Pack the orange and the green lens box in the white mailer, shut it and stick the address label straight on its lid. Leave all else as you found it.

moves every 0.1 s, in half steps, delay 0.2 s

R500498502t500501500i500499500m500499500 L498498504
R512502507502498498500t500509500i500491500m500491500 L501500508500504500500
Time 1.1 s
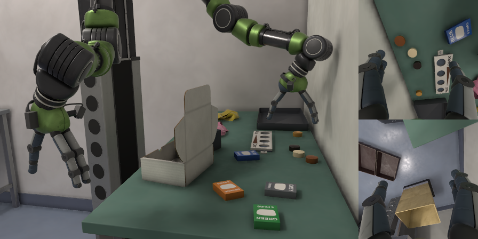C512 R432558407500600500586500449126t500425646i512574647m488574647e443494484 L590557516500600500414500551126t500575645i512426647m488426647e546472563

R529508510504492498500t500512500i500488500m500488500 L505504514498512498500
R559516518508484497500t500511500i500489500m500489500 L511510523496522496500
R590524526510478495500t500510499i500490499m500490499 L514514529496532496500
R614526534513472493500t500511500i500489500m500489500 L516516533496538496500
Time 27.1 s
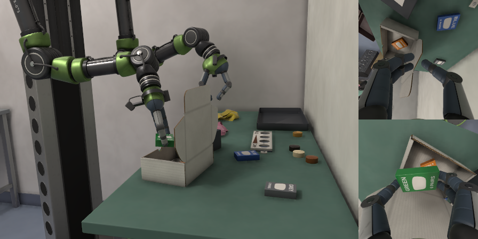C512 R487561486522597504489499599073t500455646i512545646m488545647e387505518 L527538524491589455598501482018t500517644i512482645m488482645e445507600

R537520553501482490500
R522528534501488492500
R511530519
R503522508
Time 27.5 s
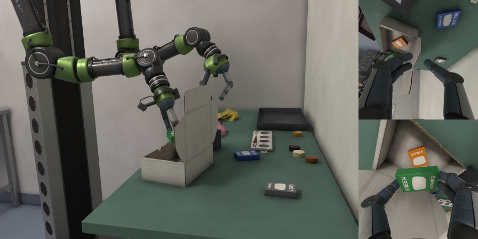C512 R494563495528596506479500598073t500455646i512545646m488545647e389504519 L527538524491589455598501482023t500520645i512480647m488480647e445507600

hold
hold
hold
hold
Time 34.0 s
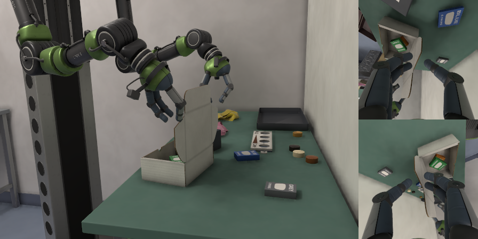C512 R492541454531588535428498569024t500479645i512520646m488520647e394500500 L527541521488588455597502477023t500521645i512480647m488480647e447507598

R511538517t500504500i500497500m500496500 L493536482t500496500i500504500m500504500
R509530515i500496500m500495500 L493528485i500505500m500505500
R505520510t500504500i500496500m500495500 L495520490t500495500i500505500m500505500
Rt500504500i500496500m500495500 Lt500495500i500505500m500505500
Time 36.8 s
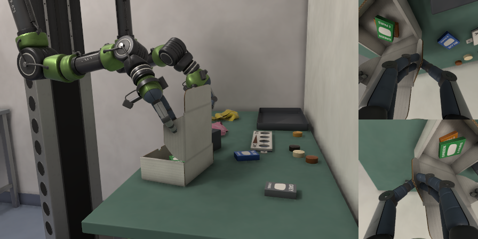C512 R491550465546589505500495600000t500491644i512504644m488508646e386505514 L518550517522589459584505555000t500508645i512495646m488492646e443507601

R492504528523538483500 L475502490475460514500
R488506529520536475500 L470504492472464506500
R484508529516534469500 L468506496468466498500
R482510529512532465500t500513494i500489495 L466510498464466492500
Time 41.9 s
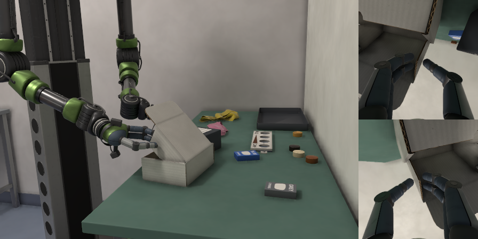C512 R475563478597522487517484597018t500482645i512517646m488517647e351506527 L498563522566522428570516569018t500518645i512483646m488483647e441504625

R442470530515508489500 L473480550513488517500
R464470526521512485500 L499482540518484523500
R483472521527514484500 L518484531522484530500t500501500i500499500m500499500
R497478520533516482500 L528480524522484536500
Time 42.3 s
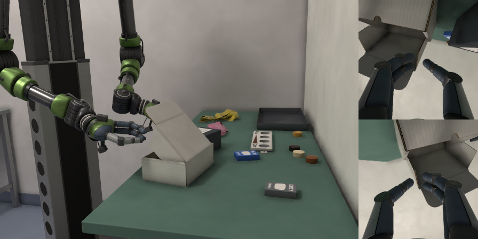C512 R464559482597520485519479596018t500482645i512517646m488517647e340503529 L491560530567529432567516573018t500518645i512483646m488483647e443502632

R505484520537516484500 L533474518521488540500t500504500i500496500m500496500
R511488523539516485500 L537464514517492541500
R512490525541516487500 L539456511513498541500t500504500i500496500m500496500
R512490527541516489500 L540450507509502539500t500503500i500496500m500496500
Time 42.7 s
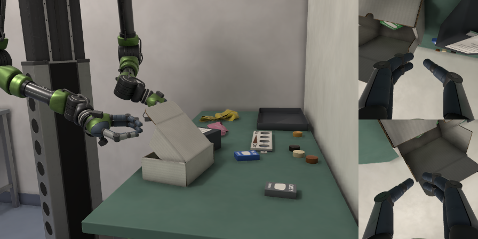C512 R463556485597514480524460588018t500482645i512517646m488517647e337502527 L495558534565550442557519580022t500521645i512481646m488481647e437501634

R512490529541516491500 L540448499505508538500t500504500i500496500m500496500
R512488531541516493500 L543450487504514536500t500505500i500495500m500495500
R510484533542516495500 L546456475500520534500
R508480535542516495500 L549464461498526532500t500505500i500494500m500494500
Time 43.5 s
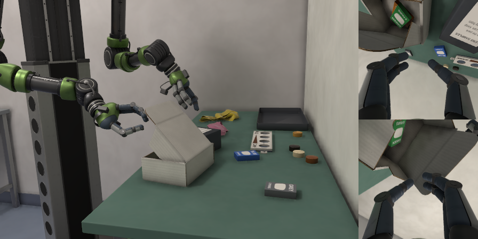C512 R466551495593517468533423555018t500482645i512517646m488517647e338503521 L509546529530573438557538573042t500530646i512471646m488471647e430505616

R513462545542514501500 L553504425492534528500t500503500i500496500m500496500
R519464545542514501500 L547504433490536525500t500506500i500494500m500494500
R523464548542514501500 L542504443488536525500t500504500i500496500m500496500
R529464548542516501500 L533506456486536525500t500506500i500494500m500494500
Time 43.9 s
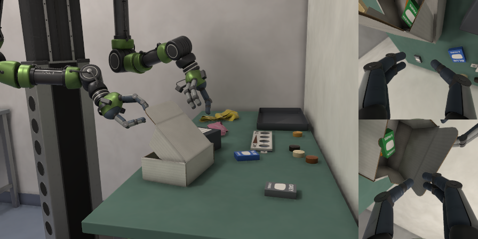C512 R468545501590525465536413533018t500482645i512517646m488517647e340503519 L517546516506573432562551560053t500536646i512466646m488465647e443507601

R535462550542516501500 L526506468484534525500t500503500i500496500m500496500
R541462551544516503500 L515510479482534523500t500506500i500493500m500494500
R543462551544514503500 L509514489480532523500t500504500i500496500m500496500
R541464545538514503500 L500518496478530523500t500507500i500493500m500493500
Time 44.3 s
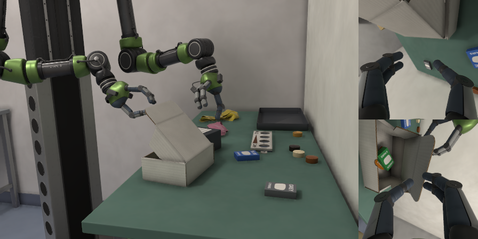C512 R473540509587534464539408508018t500482645i512517646m488517647e347505519 L522548509481567428564564542064t500541646i512460646m488460647e454506593

R536468538530512502500 L492522501476528522500
R522478526520506501500 L486524503473526520500
L482528501473524518500
R502494504 L474536492475518516500
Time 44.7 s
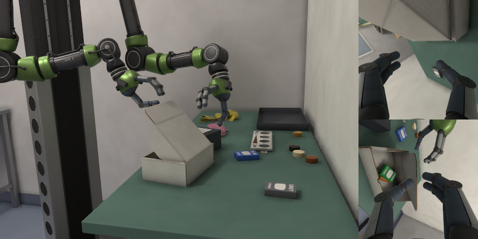C512 R480535516584542465540409486018t500482645i512517646m488517647e356506520 L522551508461554425561576523077t500548646i512453647m488453647e460505591

L467542482479512513500
L465542480485506507500
L471534480
L481520487
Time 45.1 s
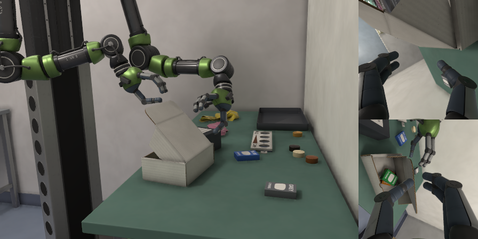C512 R480534517583544466540410483018t500482645i512517646m488517647e356507520 L518556506449540424555583506079t500549646i512453647m488453647e462504590

L488510493
hold
hold
hold
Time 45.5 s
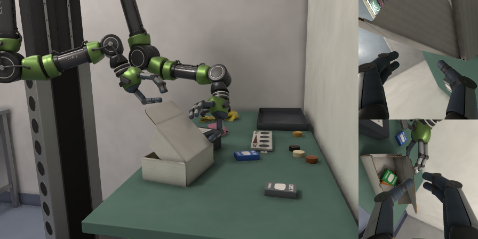C512 R480534517584544466540410483018t500482645i512517646m488517647e356507520 L515560504448537423555583504079t500549646i512453647m488453647e462504590

R502504498 L496500502498500498500
R506510496500502500500 L494502504498500496500
R515522491 L490508505495500490500
R521534489t500504500i500496500m500496500 L487512507493500485500
R515544491500500502500i500495500m500495500 L487514507493500484500
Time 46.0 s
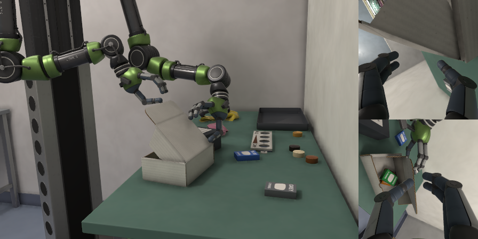C512 R481535516583544466540410483018t500482645i512517646m488517647e357507520 L514560504449538423556583503079t500549646i512453647m488453647e461505590

R502554496500500504500t500505500m500495500 L490516505493500485500
R482562507502500506500t500502500i500498500m500498500 L492516503495500490500
R463570518503500508500t500504499i500497499m500497499 L494516502
R452576525503500508500t500508496i500492497m500493497 L494512502
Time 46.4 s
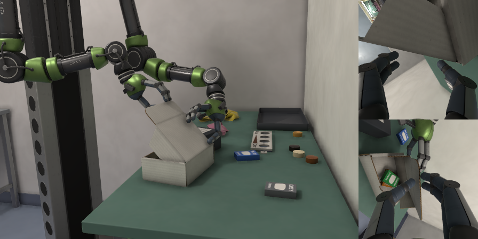C512 R484542515583545466541410483010t500486645i512514647m488513647e359507521 L513563505452539421563578500079t500548646i512453647m488453647e457506593

R450582525503500508500t500513493i500488495m500488495 L494512502t500502500
R456586523503500508500 L494512502
R461590519505500510500t500508497i500491497 Lt500505500
R467590516i500490496m500491496 L494510502
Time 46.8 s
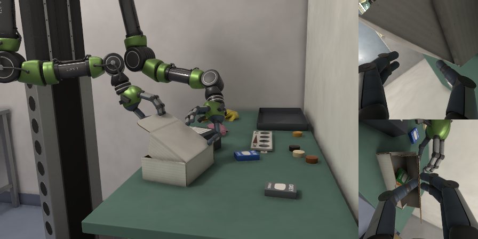C512 R477555519581549466545413481000t500493642i512510645m488509645e355506520 L513564505453539421565576499076t500545645i512453647m488453647e457506593

R473588512503500508500t500509496 L492510501t500508500
R479582509 Lt500510500
R484574507502500502500t500509496i500492497m500492497 L492510501t500511500
R490566503500498498500t500508496 Lt500512500
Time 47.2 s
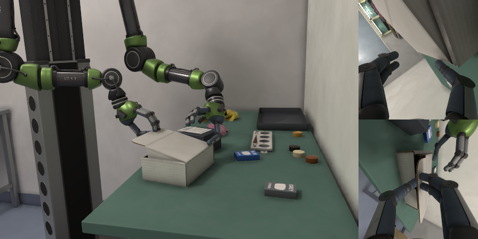C512 R473569521579552467548415480001t500492643i512510645m488509645e355506519 L513565505453539421565576499073t500543645i512453647m488453647e457506593

R496560500496498494500i500492497m500492497 Lt500514500
R502552496495500490500i500493498 Lt500515499
R509546493495500488500t500509495i500492497 Lt500516499
R517534489495500488500t500507497i500491497m500491498 Lt500516499
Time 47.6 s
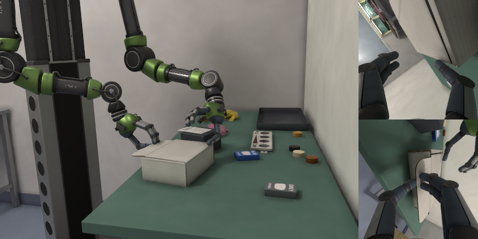C512 R472578521580549467546413481006t500489645i512512646m488512646e356506520 L513565505454539420565576499074t500544646i512453647m488453647e457505593

R521516489495500486500t500501500i500495498m500493498 Lt500516499
R519498489493500482500 Lt500517499
R517484491493500478500t500501500 Lt500518498
R519468491492500475500t500503499i500499500m500495499 L494512500
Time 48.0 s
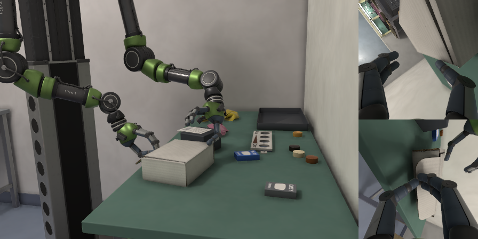C512 R473583520584542465539409484000t500492643i512507644m488512646e358507520 L513564505454539420565576499075t500545646i512453647m488453647e457506593

R518458493492500475500t500502500i500500501m500498500 Lt500518498
R523452491490500475500m500499500 L492514503t500518498
R527448490491500477500t500501500
R533448484493500482500 L487516507
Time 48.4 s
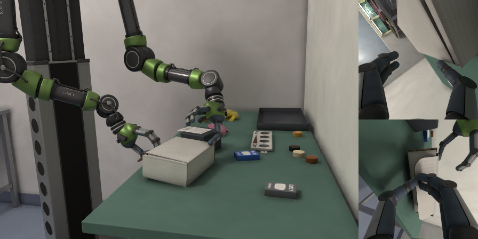C512 R475579519588530463528405489000t500491644i512507645m488508645e356506519 L514564504454538420566575498079t500549645i512453647m488453647e457506592

R537452482
R537458480498500498500 Lt500514498
R535466482503500510500t500499500i500501500m500501500
R527476488509500523500t500498500i500502500m500503500
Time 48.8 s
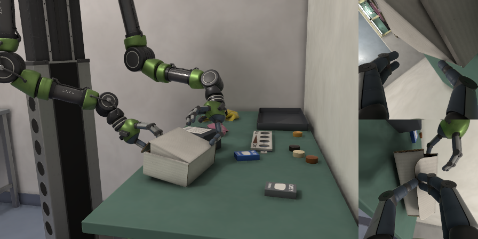C512 R479572517590521462519402492000t500491644i512507646m488508645e356506519 L514563504454538420567574498081t500550645i512453647m488453647e457506593

R518484493514500533500t500500499i500501500m500501501
R510494497517500539500t500499500i500502500m500503501 Lt500513499
R506504500519500541500t500496500i500504500m500507502
R502514502519498539500m500509502
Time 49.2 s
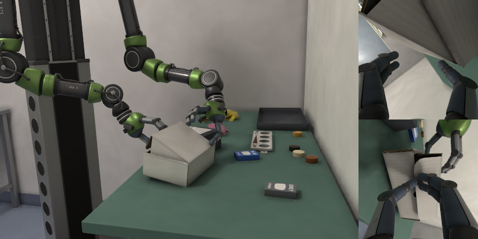C512 R482569515587534463531406488001t500489644i512509646m488507644e359507521 L514563504454538420567575498080t500550645i512453647m488453647e457506593

R500520504516498535500t500498500i500505500m500511502
R496524506512498525500i500504501m500510503 Lt500515498
R489524507507500515500m500509503
R483514511503500508500m500508503 L494502502
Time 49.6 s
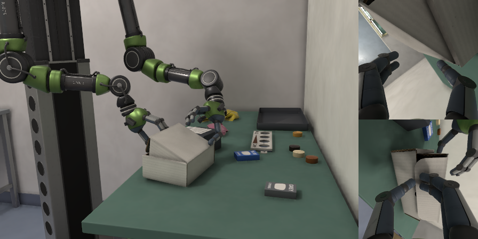C512 R481572516577554468550416479009t500486644i512512645m488511644e364507522 L513564505454539420566575498078t500547646i512453647m488453647e457506593

R477502515i500499500 L494490502505500508500
R471492516 L485476507505500510500t500515498
R469486518m500502501 L473464514507500513500
R467484518m500500501 L452458527505500510500t500508499
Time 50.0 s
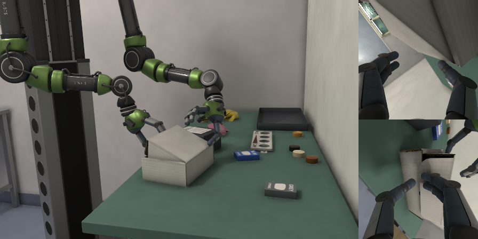C512 R478574518574559469555419477013t500486644i512514646m488518646e362507521 L512563505453539421564577499083t500553645i512453647m488452647e456506593

R469484518m500498500 L431460538505500508500t500501500
R473486516m500499500 L419470543t500493501
R481490511m500500501 L417486543t500489502
R490492505i500501500m500502501 L429508535500502504500t500486502
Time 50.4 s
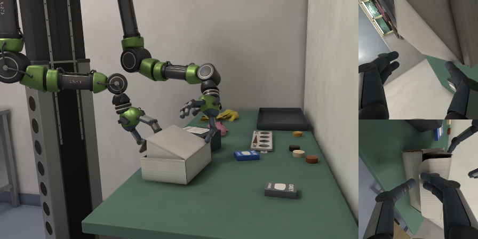C512 R473572520574559469555420477010t500486644i512513646m488514646e357507520 L505557509451539422561579502096t500566643i512453647m488452647e448507598

R500494502 L442530526t500483502
Ri500507503m500508503 L453548519t500479503
Ri500510504m500510504 L461554513t500474503
Ri500512505m500512505 L467550512t500470503
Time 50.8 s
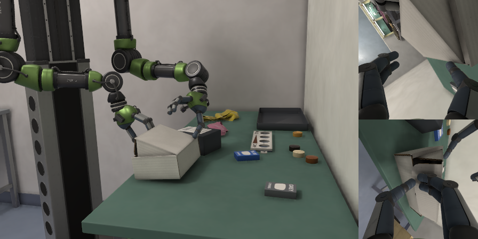C512 R469571522574559469555420477003t500486644i512505642m488507642e355506520 L497557513453540421563578501098t500567642i512453647m488452647e440507603

Ri500514506m500514506 L469540510t500467502
Ri500516507m500516506 L465536508t500467501
Ri500518508m500517507 Lt500468501
Ri500519508m500518507 Lt500468500
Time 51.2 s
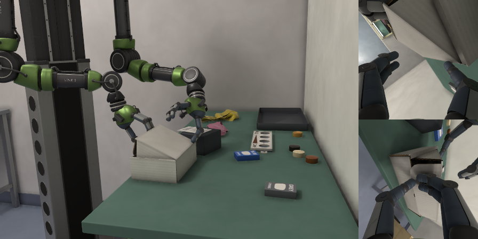C512 R469571522574560469555420477003t500486644i512505642m488507642e354506519 L497562514455540421566575500090t500560643i512453647m488452647e440507603

Ri500520508m500519507 Lt500467500
Ri500521508m500520507 Lt500466500
Ri500523508m500521507 Lt500465499
Ri500524508m500522507 L462522503t500465499
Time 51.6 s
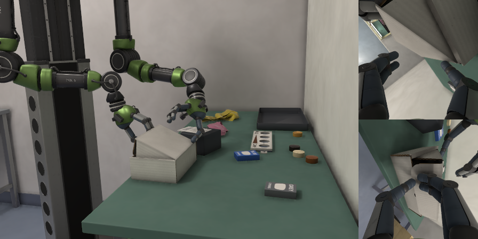C512 R469571522574560469555420477005t500486644i512507643m488509644e354506519 L498563515456541420567574501086t500555644i512453647m488452647e440507603

R522498493i500525508m500523507 L466520500
R527498492500498498500i500526508m500523507 L476520494505502522500
R533498490500496496500i500527508m500524507 L489520487503500520500t500466498
R537500486500494496500i500528508m500525507 L501520480501498516500
R541500485500494496500i500529508m500526507 L512518475501498514500
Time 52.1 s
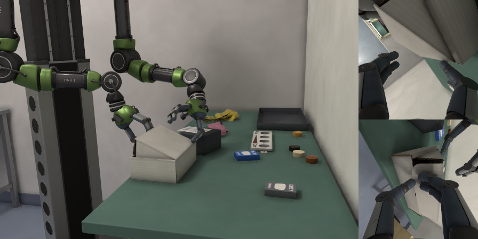C512 R468571522574560469556420478005t500486644i512508643m488509644e354506520 L499563514456541420567574502082t500552645i512453647m488452647e441507602

R543500485500494498500i500529507m500526507 L520514473499498512500
R543498485500494498500i500529506m500526506 L526512476499498510500
R539498487500494498500m500524506 L525510480499498508500t500476497
R533498490 L517506485499498508500t500479497
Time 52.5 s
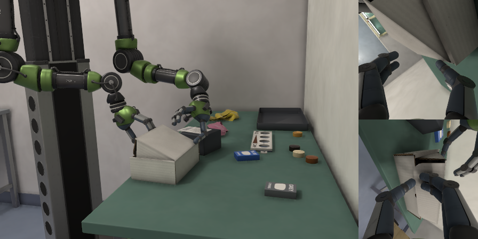C512 R471572520575560471556420479010t500486644i512513646m488514645e356507520 L504565510458541419566575503074t500544646i512453647m488452647e446507599

R526498494500496498500 L507506492t500482497
Ri500516503m500516504 L498504498t500484498
Ri500512503m500513504 L492504501502500506500t500486498
Ri500509502m500511503 Lt500488498
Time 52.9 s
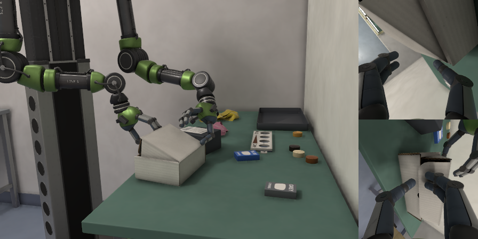C512 R474572519576559473556420481019t500486644i512523649m488521647e358507521 L509566508458540418566575503070t500540646i512453647m488452647e450507597

Ri500507501m500509503 Lt500490499
Ri500505501m500508503 Lt500492499
Ri500503501m500507503 Lt500493499
Ri500502501m500507503 Lt500495499
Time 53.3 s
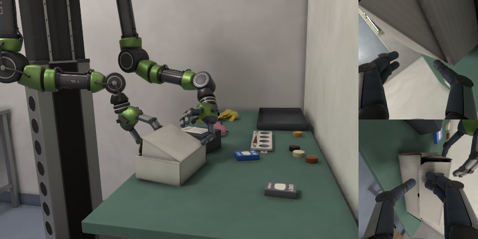C512 R474572519576559473556419481018t500486644i512523649m488520648e358507521 L509566508459540418566575503070t500540646i512453647m488452647e450507597

Ri500501500m500507502 Lt500497499
Ri500501500 Lt500498500
Ri500501500m500508502 Lt500499500
Ri500500501 Lt500501500
